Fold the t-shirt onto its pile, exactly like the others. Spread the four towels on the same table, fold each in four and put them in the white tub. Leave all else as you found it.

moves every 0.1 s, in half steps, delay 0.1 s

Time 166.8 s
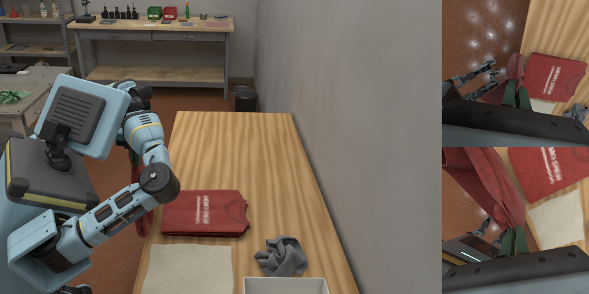C530 R426676533500600499598500478006e457651469 L426684582500600500600500496005e364653622

hold
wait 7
R501506502 L498504501
R499514503e500494494 L497510503
R499522504e498488488 L496518506
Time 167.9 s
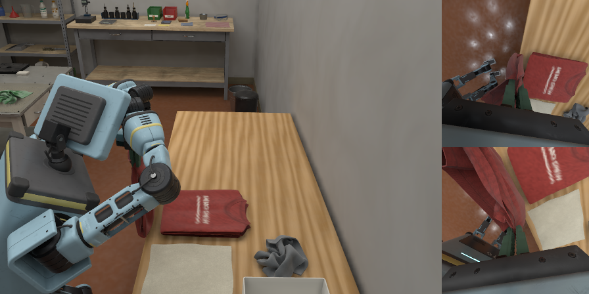C530 R426677534500600499598500478006e457651470 L425684582500600500600500495005e364653622

R500524506e500496494 L494522506
R500528506502502499500 L492524507
R498528505 L494522506
R499522504 L496516506
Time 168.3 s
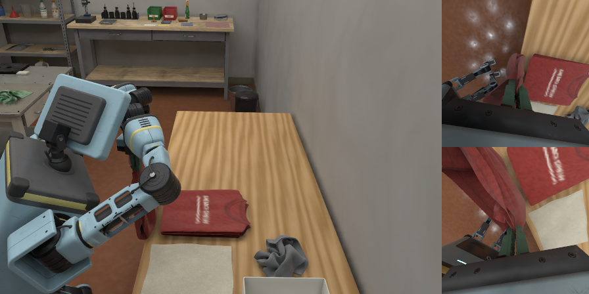C530 R426683535500600500597500477006e457650468 L424689584500600500600500496005e362655624

R501514502 L497510503
hold
hold
hold
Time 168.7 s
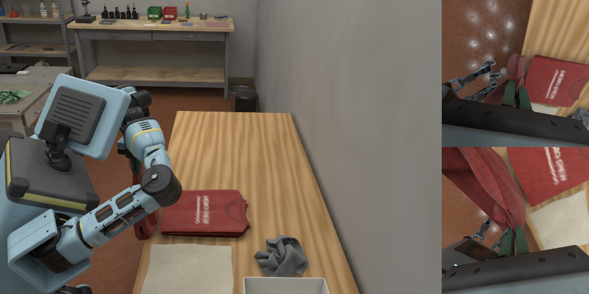C530 R426686535500600500597500477006e458652469 L423691584500600500600500496005e361657625

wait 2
B505498500
B516493500
R504502501 B529487500
B541481501
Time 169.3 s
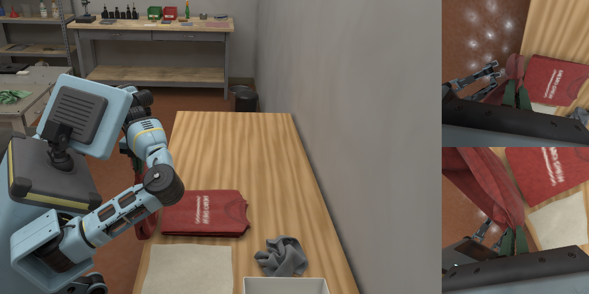C530 R429685535501600500597499477006e461652469 L427691585500600500600500496005e364657625

B549478501
L504502501 B552477500
B550477500
B544480501
